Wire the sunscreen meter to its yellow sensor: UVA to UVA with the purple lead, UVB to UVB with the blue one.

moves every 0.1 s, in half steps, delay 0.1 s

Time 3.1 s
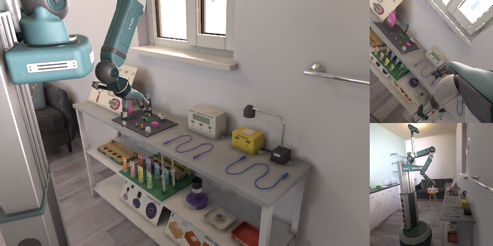C523 R449603511500600500562500579096t515488623i521606624m504606625e460472519

hold
Rm500498500
Ri498500500m500481499
Ri496500500m500456485
Ri495500500m501444462
Rm502458456
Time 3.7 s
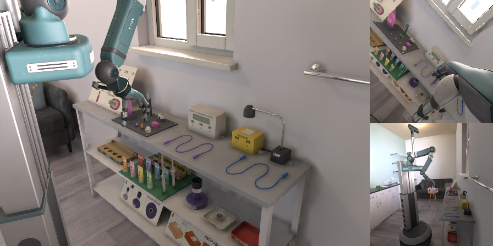C523 R449603511500600500562500579081t515488623i518606624m504562610e460472519

Ri498500500m502481468
hold
Rm501498493
Rt500501500i499499500m500500495
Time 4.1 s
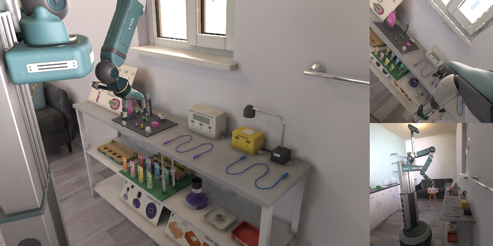C523 R449603511500600500562500579072t515488623i516605624m506544579e460472519

R503492510502502502500t500511501i499489501
R508482527504506504500t500514501
R514466551509510507500t500514499i500485496
R518450571513512511500t500511493i500487489
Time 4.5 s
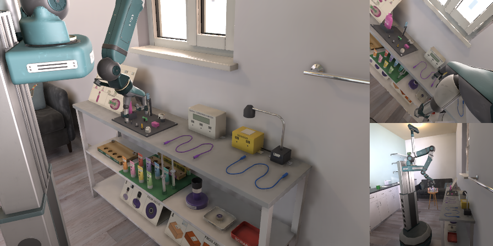C523 R450600515497600503564500577055t515499624i515594625m506544574e459469518

R515434583515516515500t500513486i501486483
R511424585515516517500t500511485i501489487
R507418584515516515500t501511488i501490493
R502414580515516517500t501512494i501490498
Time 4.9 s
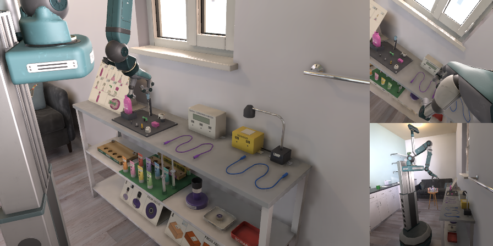C523 R453585533488598515572499569031t516515610i516577609m506544574e449450514

R496410575515516517500t501508498i501495500
R491406569515514517500t501504500i501496500
R487402563515514517500i500498500
R482402556513514517500
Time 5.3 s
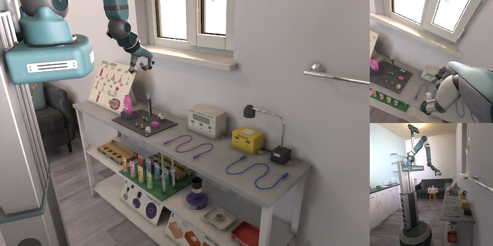C523 R451562552477593529581502559018t517524607i517569608m506544574e433428499

R480410546511512515500t500502500
R481424536511510513500t500501499i501497499
R484442525509508511500t500505498i501494498m500500497
R489460515505506508500t500501499i500498499m500500499
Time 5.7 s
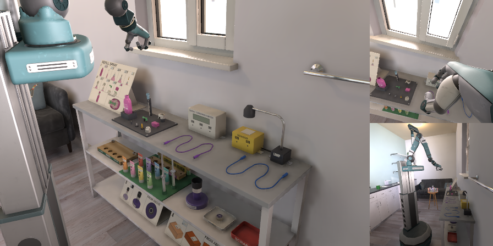C523 R447545560470587539585506552014t517526606i518565607m506544574e425420487

R493478509502502504500t500501500i499502501m500500501
R496492504m500500502
hold
Ri500501500
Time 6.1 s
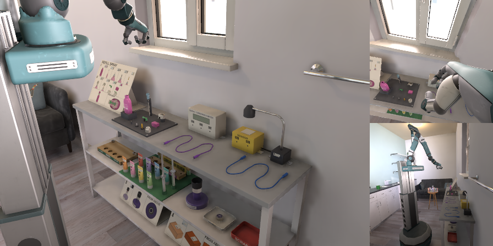C523 R446542561469586540586507551014t517527606i517567608m506544574e423418485

hold
B500500498
B500500494
B500500487
B500500480
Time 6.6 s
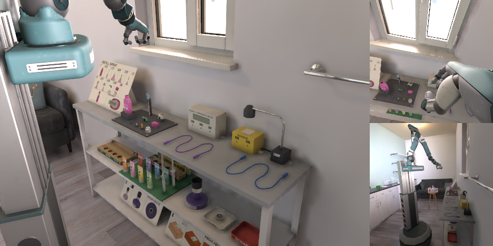C523 R448542560470586540586507550014t517527606i517568608m506544574e424418485

B500500474
B501500468
B501500462
R502500500 B501500457
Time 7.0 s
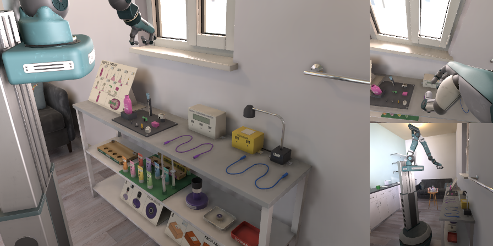C523 R457542556473586543590507543014t517527606i517568608m506544574e428418482

R502500498 B500500451
B500500446
B501500442
B501500437
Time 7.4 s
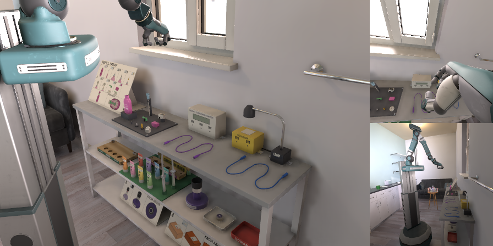C523 R473542545480587546596507528014t517527606i517568608m506544574e433418476

B501500433
B501500429
R500498498 B501500426
B501500423
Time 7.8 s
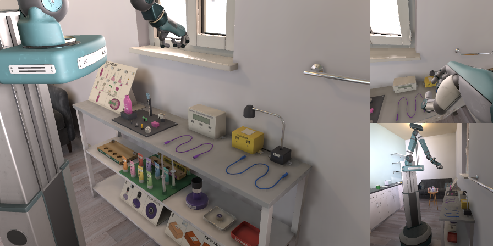C523 R492542527490587549599507508014t517527606i517568608m506544574e438418468

R502500498 B501500421
B501500418
B501500417
B501500416
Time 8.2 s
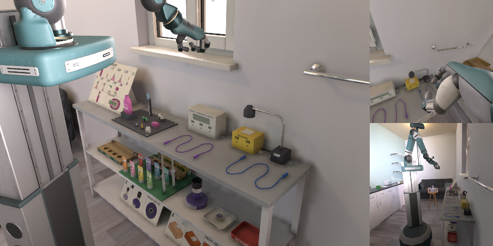C523 R506542504501587550599507486014t517527606i517568608m506544574e441418460

B501500416
B501500416
B501500417
B501500417
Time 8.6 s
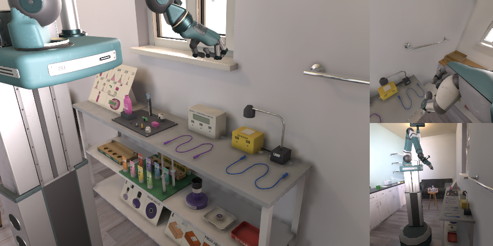C523 R518542471515587548591507459014t517527606i517568608m506544574e442418445

B501500418
B501500420
B501500423
B501500426
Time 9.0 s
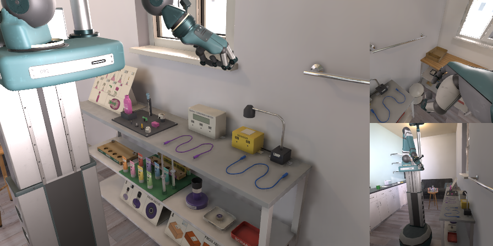C523 R520542440526587543578507438014t517527606i517568608m506544574e440418434

B501500430
B501500434
B501500438
R500500500 B501500442
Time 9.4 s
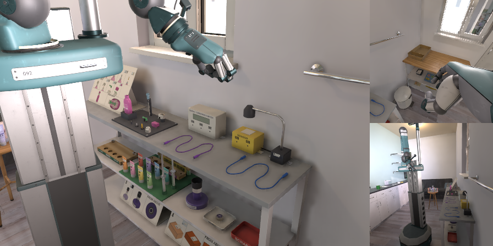C523 R515542414535587536563507423014t517527606i517568608m506544574e437418425

B501500446
B501500452
B501500458
B500500464
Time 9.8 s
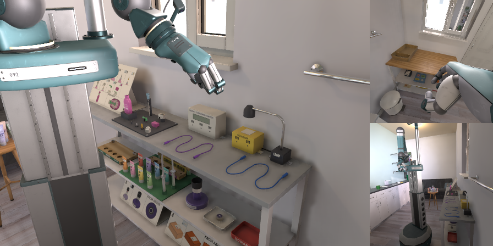C523 R510542398540587531551507415014t517527606i517568608m506544574e434418421

R500500502 B500500469
B500500475
B500500481
B500500488
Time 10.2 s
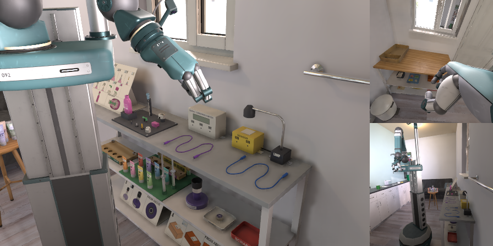C523 R504542386543586527542507410014t517527606i517568608m506544574e431419417

B501500494
hold
R500500500
hold
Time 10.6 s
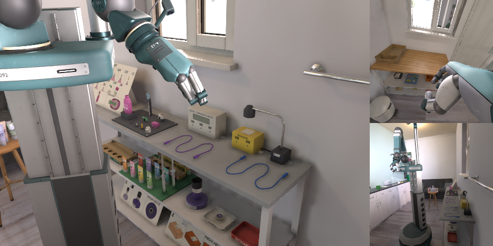C523 R503542384543586526541507409014t517527606i517568608m506544574e430419416

hold
hold
hold
hold
B495500503
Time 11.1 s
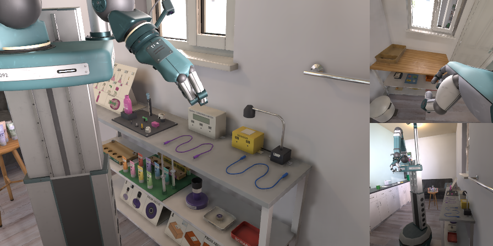C523 R503542385543586526541507409014t517527606i517568608m506544574e430419416

B487500508
B479500513
B472500518
B465499523
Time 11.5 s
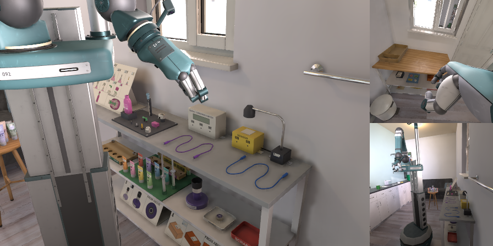C523 R503542394542586527543507410014t517527606i517568608m506544574e430419426

B458499527
B452499529
R498498504 B446498533
B441498537
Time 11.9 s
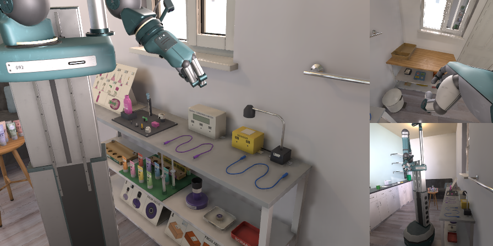C523 R503543421540586531551507414014t517527606i517568608m506544574e427419449

B437498537
B434498540
B432497542
R498500502 B430497543
